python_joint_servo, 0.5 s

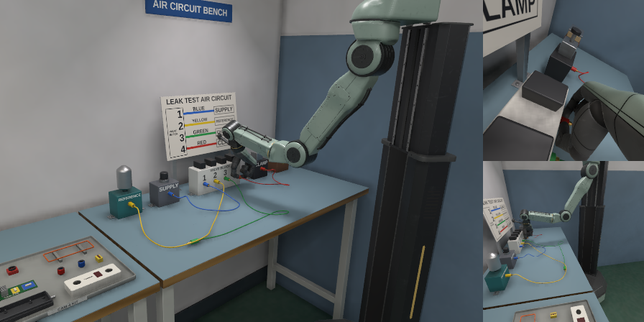R joints 48 27 75 -27 -102 101, 410 -488 859, 23 0 -97, -86 -47 -20, 0, tips 21 42 127, 25 67 130, 8 54 76, -14 52 67. Torso joints 702. Base. Camera 616 1113 1413, -13 -95 -28, -99 12 3
arm.servo_j([0.834, 0.469, 1.310, -0.463, -1.777, 1.762])
arm.gripper.move(0.000)
arm.move_thumb(0.021, 0.042, 0.127)
arm.move_index(0.025, 0.067, 0.130)
arm.move_middle(0.008, 0.054, 0.076)
arm.move_ring(-0.014, 0.052, 0.067)
torso.move(0.702)
base.move(0.000, 0.000, 0.000)

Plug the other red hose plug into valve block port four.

arm.servo_j([0.828, 0.531, 1.208, -0.460, -1.745, 1.782])
arm.move_thumb(0.028, 0.070, 0.110)
arm.move_index(0.032, 0.040, 0.109)
